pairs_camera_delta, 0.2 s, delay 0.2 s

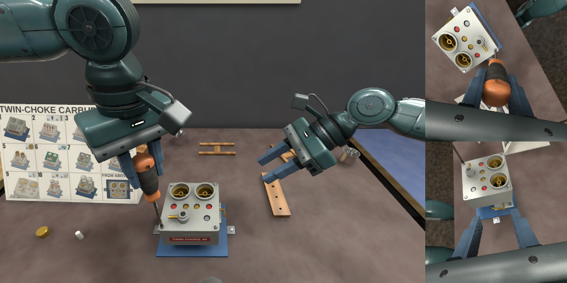R 117 59 419, -72 55 42, 0 -61 79, 43. L -108 52 312, -1 80 60, -74 40 -54, 31. Base. Head 0 37. Camera 519, 0 -80 -60

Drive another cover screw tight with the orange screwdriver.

R: position x=+0 y=+0 z=+0 | L: position x=-2 y=+2 z=+3 rotation rx=-0.1 ry=+29.7 rz=+21.9 grip=-31 | base forward=+0 left=+0 turn_left=+0.0
